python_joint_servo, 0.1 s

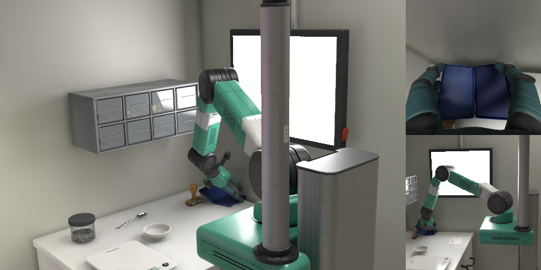R joints 20 61 93 -109 35 -105, 627 -350 902, 30 -69 -66, -95 -20 -23, 93, tips 18 -62 149, 18 48 148, -18 78 144, -18 -75 145. Torso joints 879. Camera -680 848 1530, 74 -62 -23, -65 -76 -4
arm.servo_j([0.348, 1.066, 1.632, -1.901, 0.610, -1.832])
arm.gripper.move(0.093)
arm.move_thumb(0.018, -0.062, 0.149)
arm.move_index(0.018, 0.048, 0.148)
arm.move_middle(-0.018, 0.078, 0.144)
arm.move_ring(-0.018, -0.075, 0.145)
torso.move(0.879)

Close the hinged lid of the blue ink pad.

arm.servo_j([0.363, 1.042, 1.737, -2.162, 0.666, -1.497])
arm.move_thumb(0.018, -0.062, 0.148)
arm.move_index(0.018, 0.047, 0.148)
arm.move_middle(-0.018, 0.068, 0.148)
arm.move_ring(-0.018, -0.067, 0.148)
